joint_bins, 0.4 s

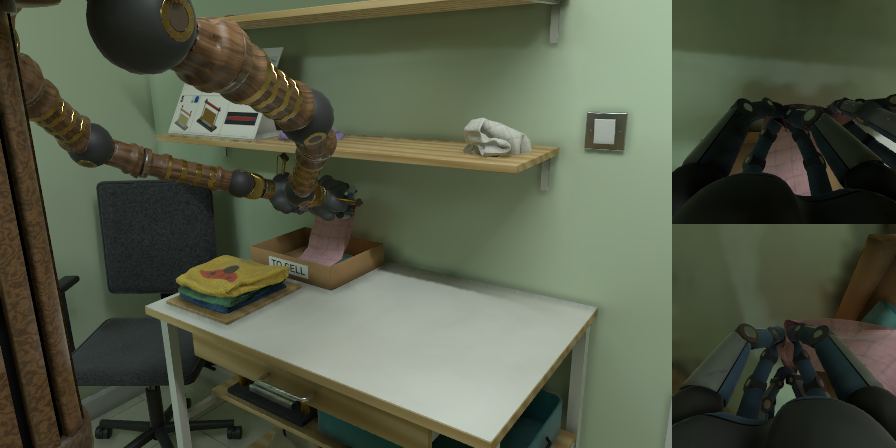R joints -8 72 -121 42 1 -39 -12, 1005 150 189, 93 16 -34, -35 70 -62, 4, tips 0 -11 178, 13 3 179, 3 12 177, -10 -1 177. L joints 44 59 -97 63 -30 -5 -114, 1005 255 188, 89 -32 -32, 9 -57 82, 0, tips 0 4 178, 12 -1 176, -1 -14 178, -13 1 176. Torso joints 453. Base. Camera -358 -878 617, 76 59 -28, 61 -79 -4

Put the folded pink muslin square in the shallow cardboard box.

131 128 130 133 148 138 113 0 128 128 128 128 128 128 128 128 128 128 128 128 123 155 86 135 168 113 148 0 128 128 128 128 128 128 128 128 128 128 128 128 128 128 128 128
